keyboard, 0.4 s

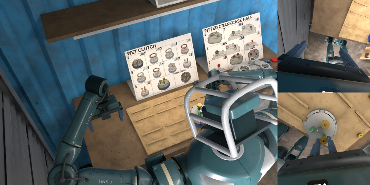R 301 1013 830, 0 100 0, 33 0 94, 24. L -171 789 587, 1 100 1, 92 -1 39, 110. Base. Camera 1126, -4 73 69, 100 6 0

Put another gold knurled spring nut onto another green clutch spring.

R> f9 x9
